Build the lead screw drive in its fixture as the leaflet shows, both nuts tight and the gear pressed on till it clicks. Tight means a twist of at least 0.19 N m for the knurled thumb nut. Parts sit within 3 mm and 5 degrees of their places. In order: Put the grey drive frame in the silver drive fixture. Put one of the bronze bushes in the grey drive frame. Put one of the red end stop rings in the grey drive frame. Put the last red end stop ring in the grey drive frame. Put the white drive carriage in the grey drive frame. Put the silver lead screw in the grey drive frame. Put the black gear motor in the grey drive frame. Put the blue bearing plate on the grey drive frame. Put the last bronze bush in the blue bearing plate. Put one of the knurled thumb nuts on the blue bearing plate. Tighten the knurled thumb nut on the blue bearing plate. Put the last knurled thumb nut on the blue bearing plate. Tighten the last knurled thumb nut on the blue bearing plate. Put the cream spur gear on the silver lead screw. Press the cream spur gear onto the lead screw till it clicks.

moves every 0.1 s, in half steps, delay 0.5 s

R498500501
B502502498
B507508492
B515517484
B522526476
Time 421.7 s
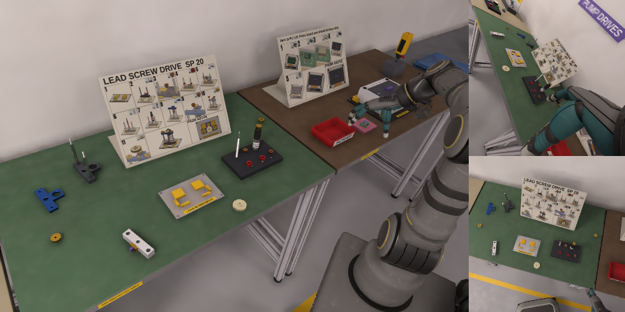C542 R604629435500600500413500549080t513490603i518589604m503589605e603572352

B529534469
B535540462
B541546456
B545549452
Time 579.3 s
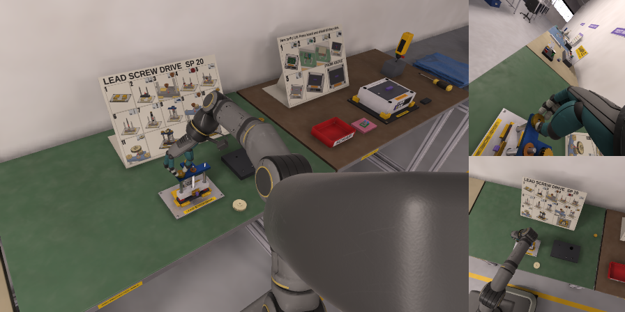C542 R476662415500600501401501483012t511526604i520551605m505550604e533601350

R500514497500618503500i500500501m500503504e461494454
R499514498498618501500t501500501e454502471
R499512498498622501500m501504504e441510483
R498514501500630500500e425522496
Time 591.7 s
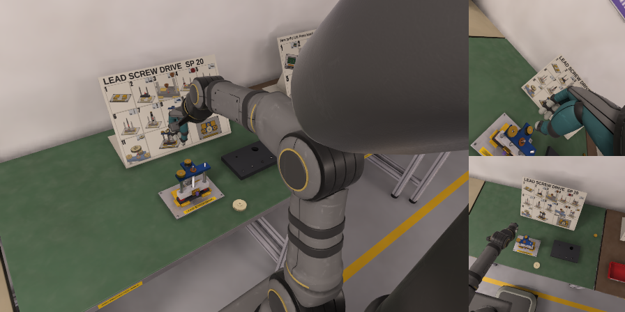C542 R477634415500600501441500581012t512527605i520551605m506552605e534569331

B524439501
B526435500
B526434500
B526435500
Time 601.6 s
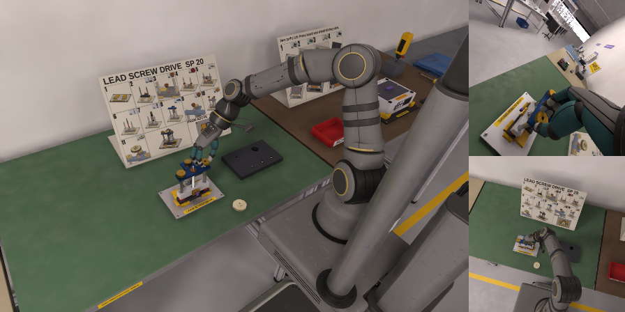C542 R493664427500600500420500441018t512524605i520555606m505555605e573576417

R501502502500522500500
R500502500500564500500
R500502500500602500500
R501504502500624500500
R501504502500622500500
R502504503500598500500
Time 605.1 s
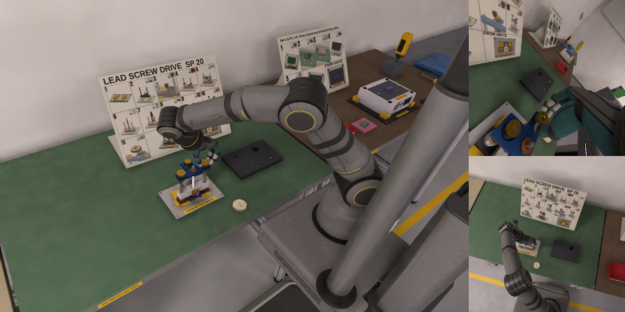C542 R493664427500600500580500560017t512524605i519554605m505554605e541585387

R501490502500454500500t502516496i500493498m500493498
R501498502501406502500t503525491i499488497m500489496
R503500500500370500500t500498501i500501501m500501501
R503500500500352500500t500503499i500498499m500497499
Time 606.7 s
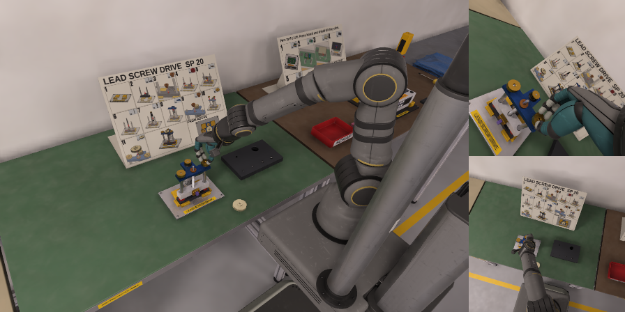C542 R493661426501600499422501562012t513527604i520552605m505551605e574568390

R498498501500440500500
R498498501500438503500
R498498501500436503500
R498498501500420503500
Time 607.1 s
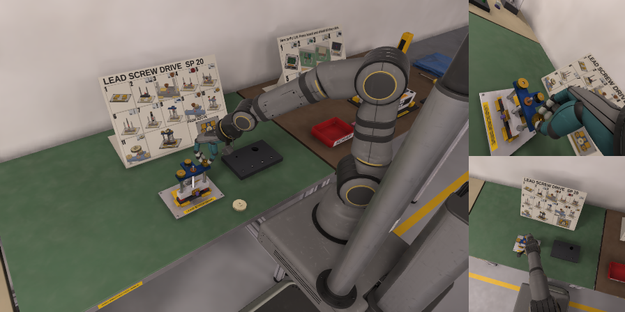C542 R493661427501600500408501539012t513527604i520552605m505551605e575568391

R498498501498392501500e460518555
R498498501498366501500
R500498503498352501500
R501500504498346501500
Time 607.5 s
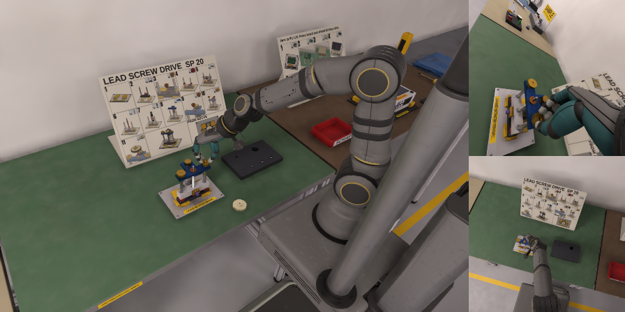C542 R493661427501600500400501508012t513527604i520552606m505551605e573569394

R502500503500344500500
R504502505500344500500
R502502503499346498500
R502502503500346497500
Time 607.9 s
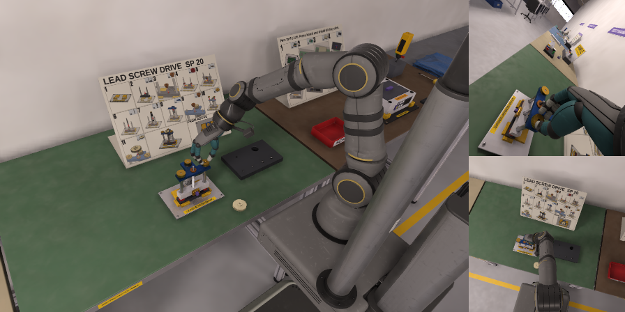C542 R492661427500600500416500446012t513527604i520552605m505551605e566573404

R501500502502346499500
R500504503502380499500e439552495
R500512503502434499500
R501516502502506499500
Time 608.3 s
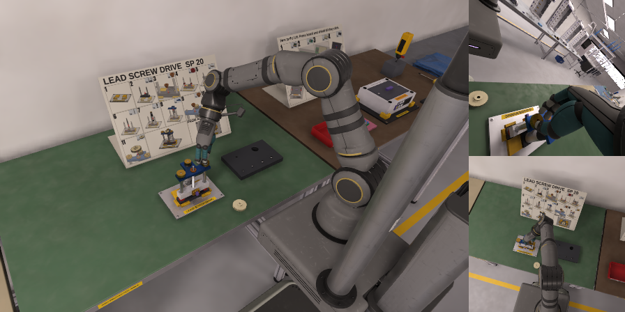C542 R492661427499600500487500401012t513527604i520552605m505551605e554583415

R501516502502572499500
R502516503502618499500
R501514504502642499500
R501514504499650498500m501503502
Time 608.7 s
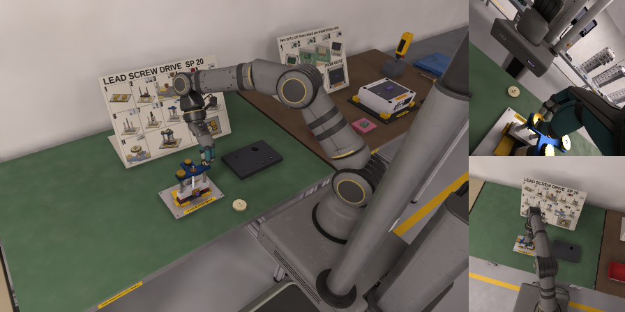C542 R492661427500600499554500416012t513527604i520552605m505551605e544592416

R501514504499654498500
R501514504499654498500t501501501m501503503
R502514503499654498500i500502500m500504503
R502514503499654498500
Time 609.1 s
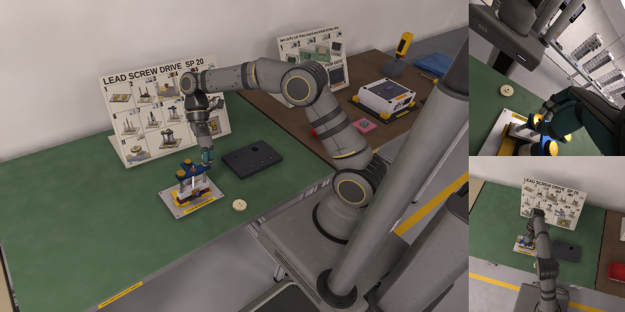C542 R493662426499600500510500400011t512526604i520551605m505550604e550586416

R502514503499654498500i500501500m500505503
R504514502499638498500t502501500
R504514502499612498500i500499500m500505504
R504516502499586498500t503501500m500506504
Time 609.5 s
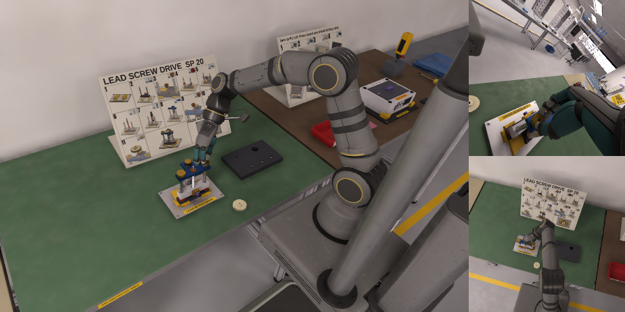C542 R492662427499600500433500426011t512527605i520551605m506550604e562576409

R504516502499572498500
R504516502499566498500m500506504
R503516500497560500500t502500500m500507504
R502516499498554501500
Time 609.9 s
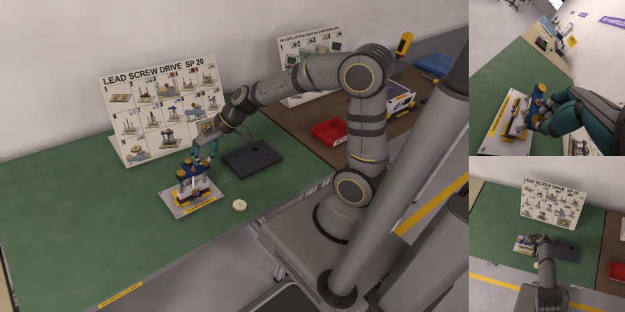C542 R492662427500600501400500493011t512527605i520552605m505550604e572570397

R502516499498550501500
R502516499497548500500t501499500m500507504
R502516499497546500500m500508504
R502516499497546500500t501499500m500508505e480504478
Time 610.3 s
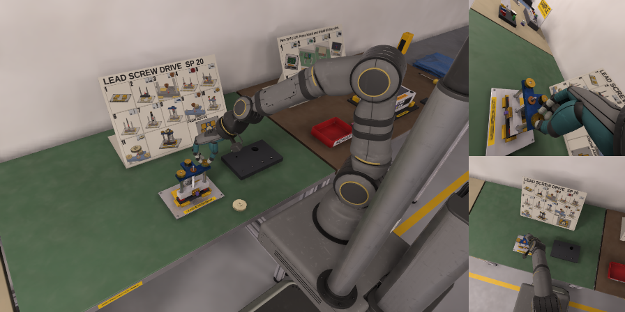C542 R493662427501600501405500530010t513528605i520552605m505550604e574568393

R502516499499554498500
R500516500499582498500m501509505
R500516500500614500500t500499500
R500514500501638502500
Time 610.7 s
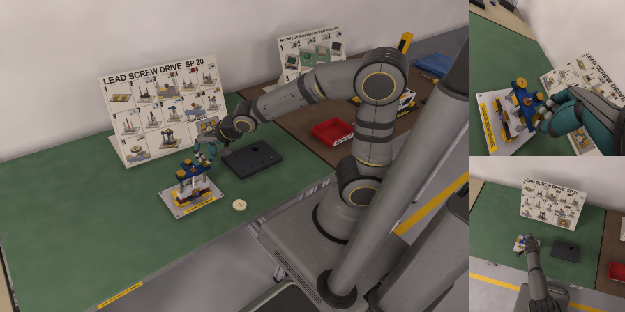C542 R493662427500600500416500554011t513528604i520552605m505550604e574568390

R500514500501648502500t500499500m501510505
R500514500500652503500
R500514500498652501500m501511505
R502514499498652501500
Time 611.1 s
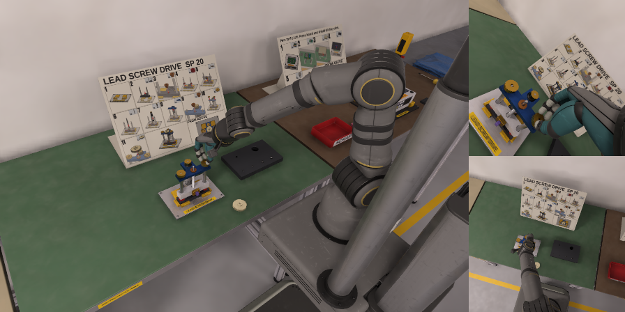C542 R493662427501600500443501582011t513527604i520552605m505550604e569569386

R502516499498652501500m500511505
R500516497498652501500m500512505
R499516498498640501500t499500500
R499516498498600501500
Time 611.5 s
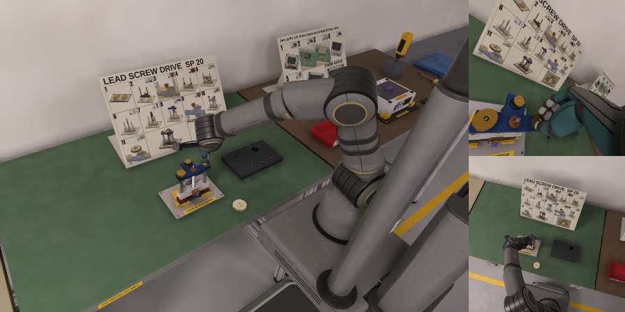C542 R493662427500600501521499598012t513526604i520552605m506550605e554576378

R500516500498556501500
R500516500t500501500
hold
hold
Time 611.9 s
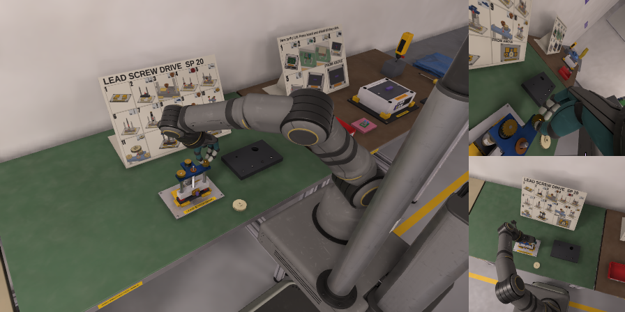C542 R493661427500600501586499551012t513526604i520552605m505551605e538589379

R498516501498500501500
R498512501498492501500
R497506500500484503500
R499500498
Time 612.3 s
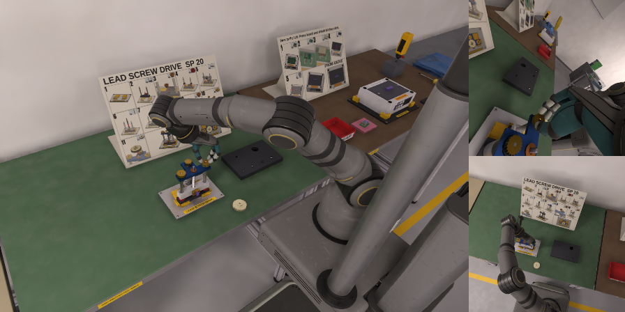C542 R493661427501600500596499529012t513527604i520552605m505552605e534592382

R500496500501482502500m500510504
R502498503501450502500
R504500505501408502500
R502498503500374503500m500496498
R503498500501358502500m500491496
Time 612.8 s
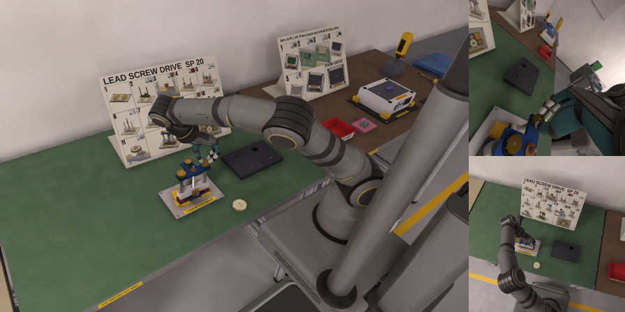C542 R492661427501600499594499534012t513527604i520552605m505553606e535592381

R500498500500352500500
R502500499500348500500
R500500497500348500500m500498499
R500502497498350501500
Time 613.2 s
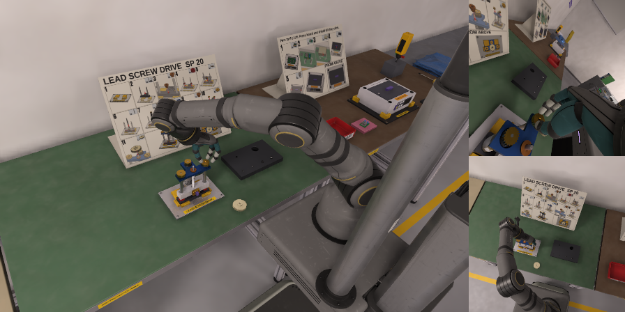C542 R493661427500600500580500560016t513527604i520552605m506561609e542585378

R500502497498362501500
R503502498498374501500
R502500499498390501500
R503498500500412503500
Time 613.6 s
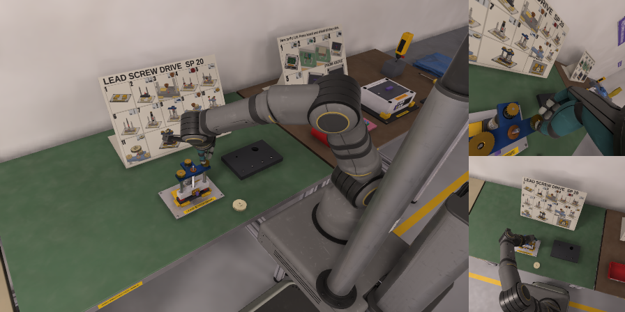C542 R493661427501600500511500599012t513527604i520552605m506553605e559573380

R501496504500432503500
R501498504500446503500
R501498504501452502500
R501498504501452502500
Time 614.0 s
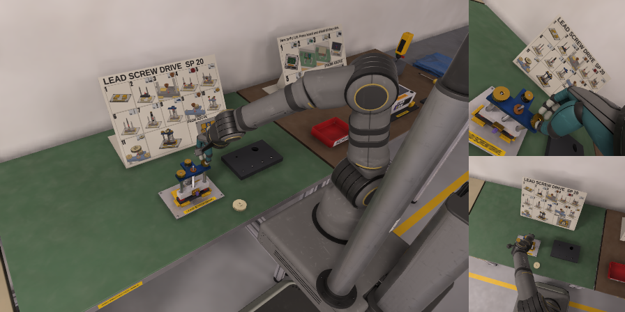C542 R493661427501600500439501580012t513527604i520552605m506552605e572569387

R500498503500450500500
R500498503500440500500
R498498501498430501500
R498498501500420503500
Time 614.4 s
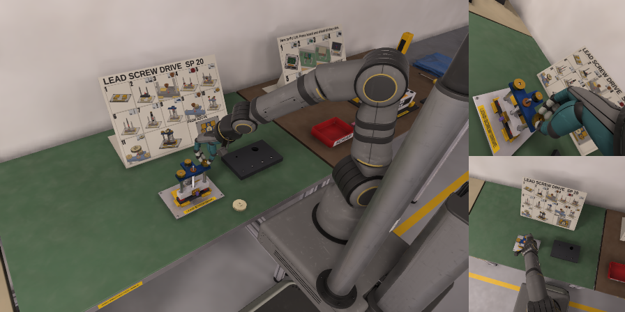C542 R493661426501600499414501550012t513527604i520552605m506552605e575568390

R497498502498408504500
R497498502500388503500
R498498501498368501500
R500498503498356501500
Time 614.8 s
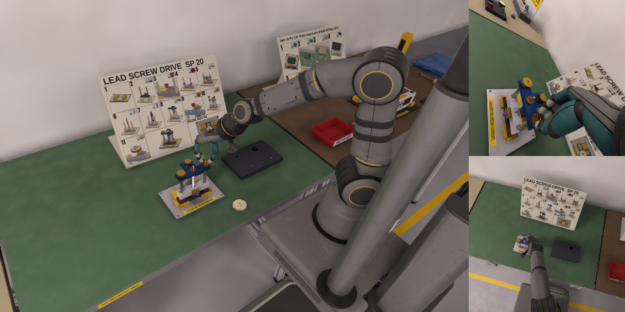C542 R493661427502600500403502524012t513527604i520552605m506552605e574569392

R501500502498350501500
R502502503500350500500
R502502503500350500500
R502502503499350498500
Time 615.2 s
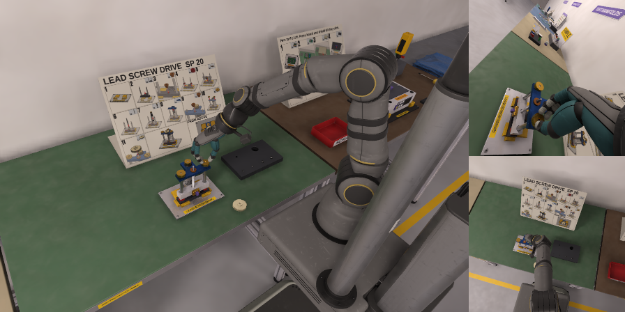C542 R493661427501600500404501472012t513527604i520552605m506552605e566571397

R502500503499350498500
R501500502499352498500
R501502502499376498500
R501510502502426499500
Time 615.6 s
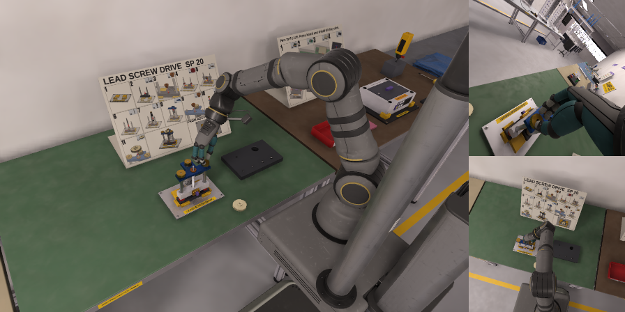C542 R492661427500600501455500410012t513527604i520552605m506552605e553580407

R503514500502492499500
R503514500502560499500
R501514502500610500500m500501501
R500514503500638500500
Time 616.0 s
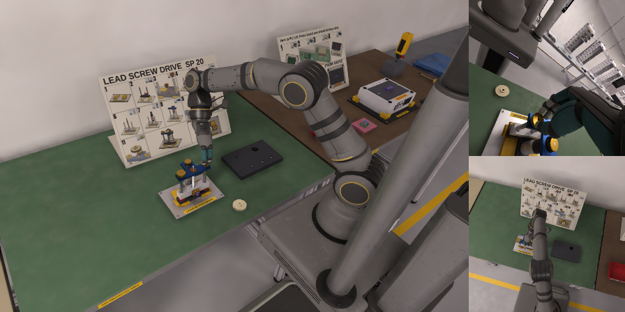C542 R492661427499600500536500407012t513527604i520552605m506552605e542590411

R500514503500650500500i500502501m500502502
R500514503499654498500e573434463
R501512504499656498500m500503503e575436450
R501514504499656498500i501503501
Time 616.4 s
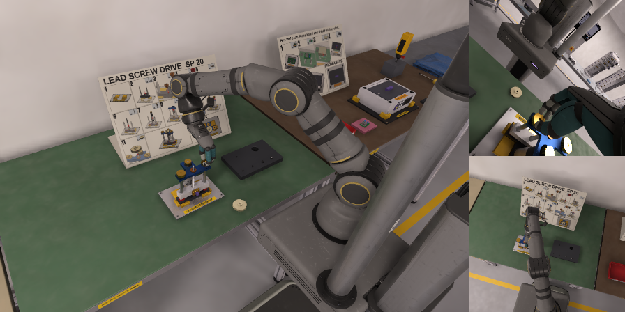C542 R493662427500600500540500409011t512527604i520550605m505550604e543589411

R501514504499654498500m500504503
R502514503499654498500i501504501m500505503
R502514503497642500500
R505514503497618500500i500501500m500506504
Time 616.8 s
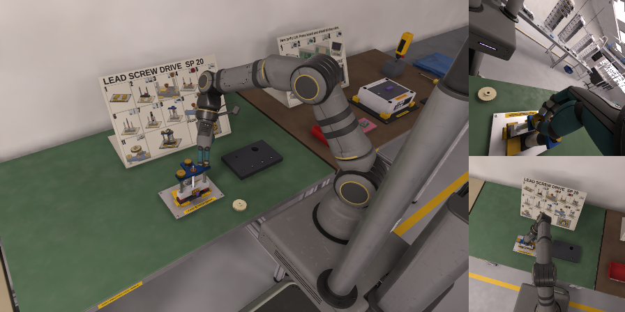C542 R493662427499600500463500407010t512527604i520550605m505550604e555579407

R505514503497594500500i499499500m500507504
R504514502499578498500m500507504
R504514502499570498500m500508504
R504514502499564498500t501501500m501508504
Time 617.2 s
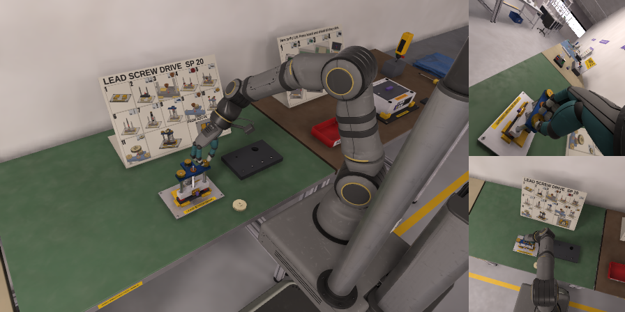C542 R492662427500600501406500465012t512526604i521553606m505549604e568571397

R503514500498558501500i500499500
R502514499498552501500t501500501m501508505
R502514499498550501500i500498499m500509505
R502514499497548500500
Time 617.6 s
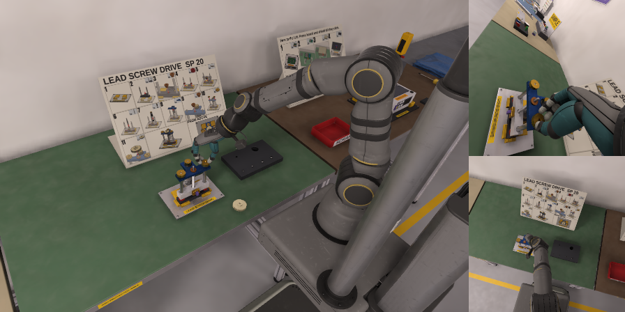C542 R493662427500600501401500517011t513527604i520553606m505550604e573569393

R503514500497548500500
R503516500497560500500m500510505e466508451
R501514502498590501500t501499500i500501500e446518423
R501514502500620500500m501511505
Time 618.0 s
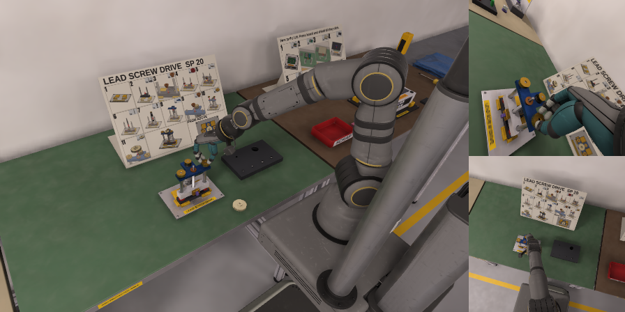C542 R493662427500600501411500546011t513528605i520552606m506550604e573569389

R501514502501642502500
R501512502501650502500m501512505
R502512499500654503500t501499499
R502514499498654501500
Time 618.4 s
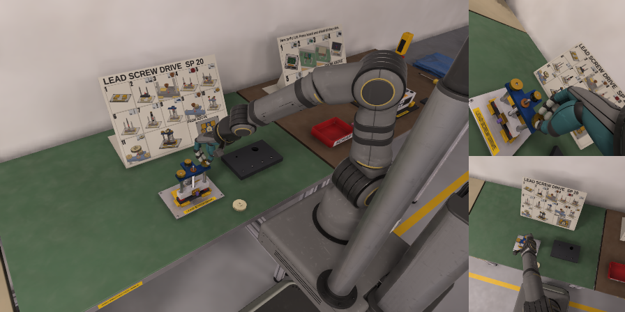C542 R493662427500600500427500569010t513528605i520551605m505550604e570569384

R502514499498654501500m500512505
R503514500498652501500
R503516500498652501500t500501500
R503516500498634501500
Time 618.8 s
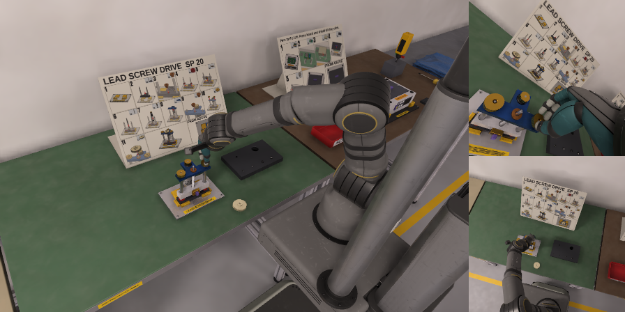C542 R492662427500600501493499600011t512527605i520552605m506550605e555578369

R502516499497592500500
hold
hold
hold
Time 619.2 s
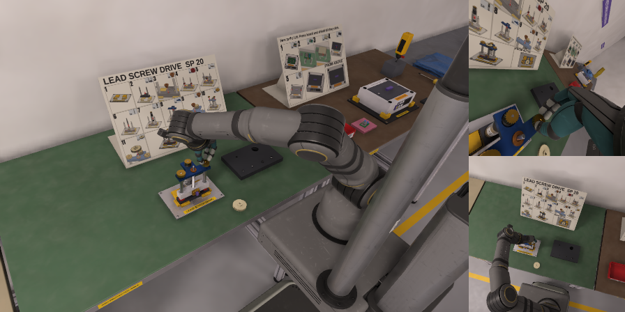C542 R492661427500600501570499572013t513526604i520552605m505552606e538591369

R500516500500504503500m500510504
hold
R500516503
R500514503500500503500
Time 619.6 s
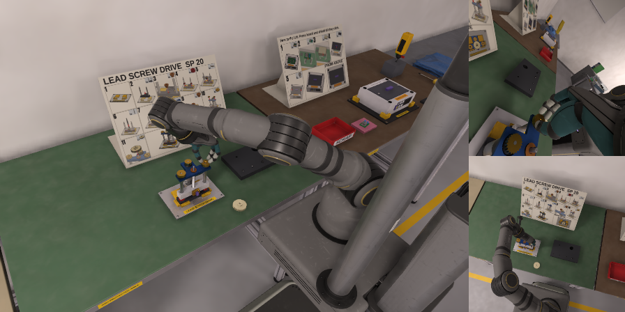C542 R493662427501600500595498531012t513527604i520552605m505552606e532598375

R500508503500490503500m500509504
R501498502500476503500
R501494502498440504500
R501494502500404503500
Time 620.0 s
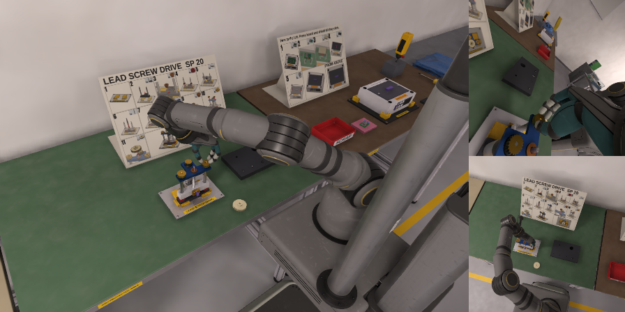C542 R493662427501600500596498529012t513527604i520552605m505553606e532598375

R502498503500372503500m500503501
R503498500501358502500m500493497
R503500500500352500500m500492496
R502500499500350500500m500494497
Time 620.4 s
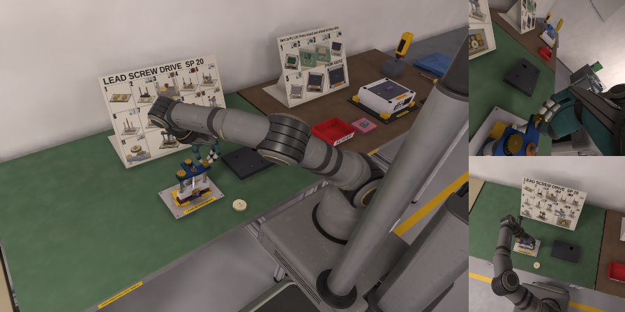C542 R492661427501600500593499536013t513527604i520552605m505553606e534596373

R502502499498350501500
R502502499498352501500
R503504498498360501500
R503504498498372501500
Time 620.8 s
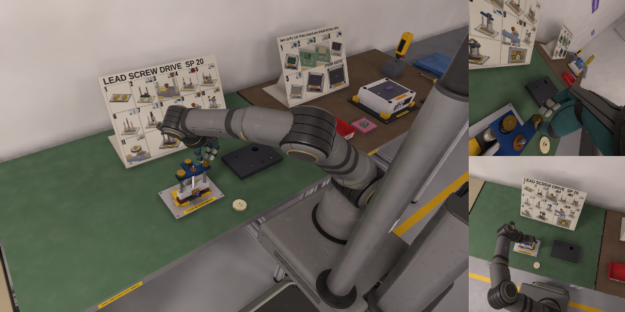C542 R493661427500600500551500586014t513527604i520552605m505556607e548583368

R503504498498386501500
R502502499498408501500
R500498503500428503500
R501496504500442503500
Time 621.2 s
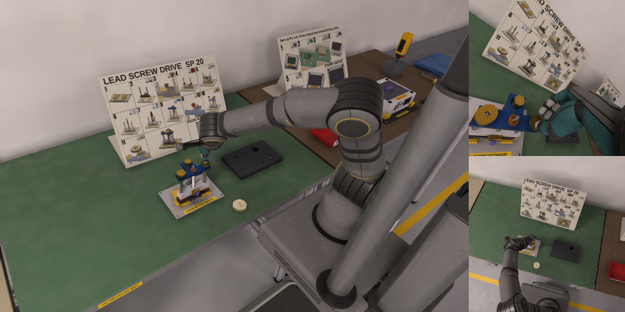C542 R493660427501600500471500596012t513527604i520552605m505552605e565571377

R501496504501448502500
R501498504500448500500
R500498503500444500500
R498498501500432500500
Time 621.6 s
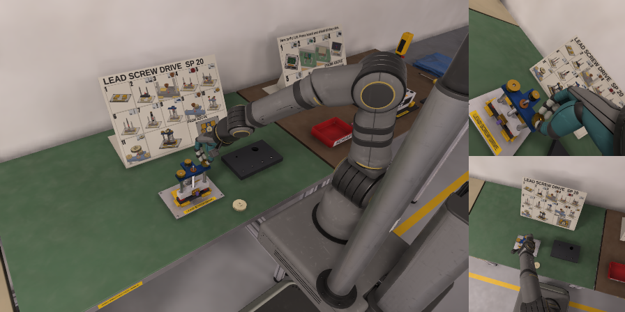C542 R493661426501600500421501561012t513527604i520552605m505552605e573568388

R498496501500418503500
R498498501500406503500e465510530
R497496502498388504500
R497498502498370501500
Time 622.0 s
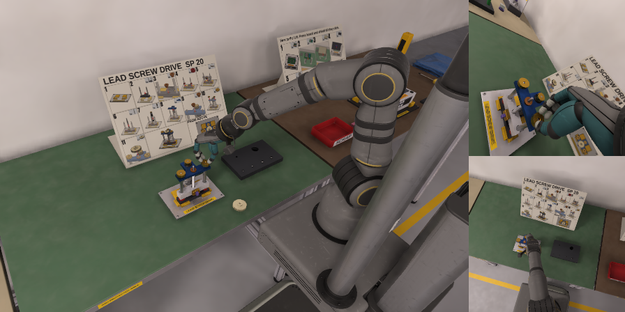C542 R493661427501600500407501536012t513527604i520552605m505552605e574568390

R500500503498358501500
R501500502498352501500
R502502503498352501500
R502502503499350498500
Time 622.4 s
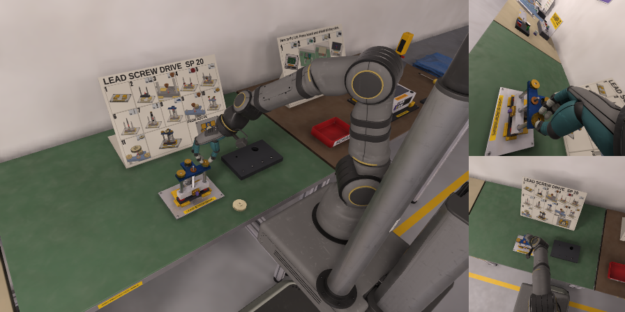C542 R493661427501600500400501492012t513527604i520552605m505552605e569570394

R502502503499352498500e417570538
R503500500499352498500
R503500500499352498500
R501502502500364500500
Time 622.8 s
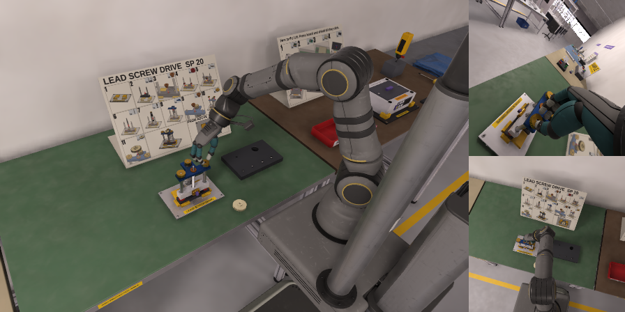C542 R492661427500600501434500425012t513527604i520552605m505552605e556577403

R501508502502410499500
R501514502502470499500
R503516500502542499500
R501514502500596500500e531470501
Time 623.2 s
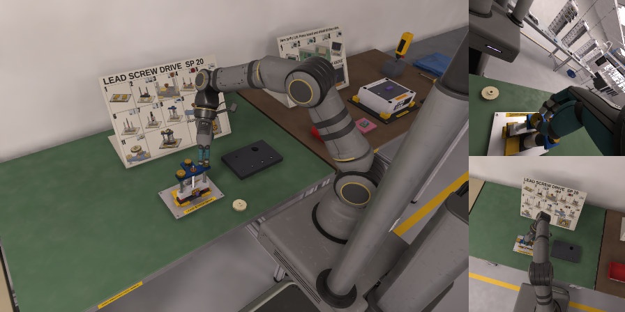C542 R492661427499600500510500401012t513527604i520552605m505552605e544587409

R500512503500632500500e549450491
R500512503499648498500t500500501
R501512504499654498500m500502503
R501512504499654498500
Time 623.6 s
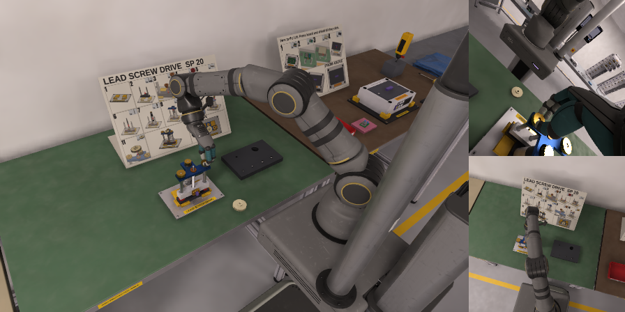C542 R493662427500600500553500415011t513527604i520552605m505551604e540591409

R501512504499654498500
R502512503499654498500
R502512503499656498500m500504503
R502512503499650498500m500505503
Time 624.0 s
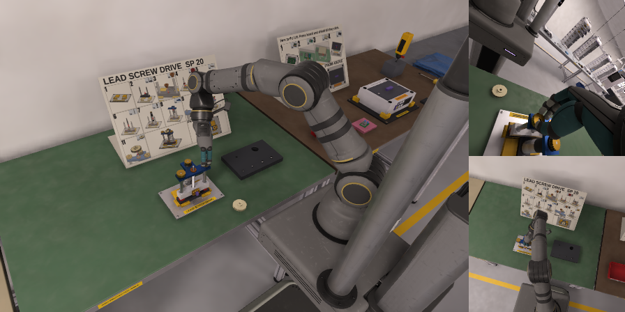C542 R493662427499600500489500401011t513527604i520552605m505550604e549582407

R505512503497628500500
R505512503497602500500m500506504
R505514503497584500500
R504514502499576498500m501506504
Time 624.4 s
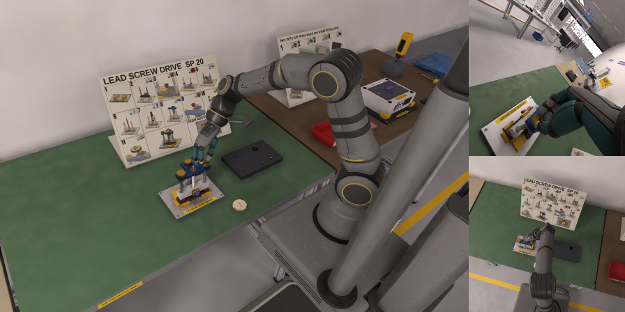C542 R492662427499600501419500441011t513527605i520552605m505549604e563573399

R504514502499570498500m501507504
R503514500500562500500
R502514499498556501500t499499500m500507504e487502464
R502514499498554501500m500508504e479504455
